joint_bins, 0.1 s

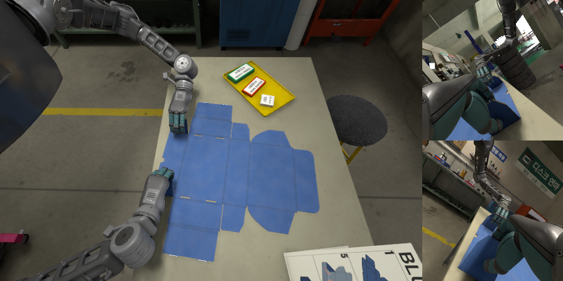R joints 17 34 -37 107 93 -64 -67, 389 -25 48, -4 45 -89, -11 89 45, 31, tips 14 23 125, 21 69 126, 4 69 125, -12 70 122. L joints -11 57 -13 116 112 -55 -79, 361 192 46, 6 -45 -89, -11 88 -45, 32, tips 15 -22 125, 21 -69 126, 4 -69 125, -12 -70 122. Torso joints 319. Base. Camera 603 -172 667, -15 48 -87, 97 26 -2

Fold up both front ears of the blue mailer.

124 130 128 134 125 132 130 79 128 128 128 128 128 128 128 128 128 128 128 128 121 131 132 130 130 128 126 79 128 127 127 128 128 128 128 128 128 128 128 128 128 128 128 128
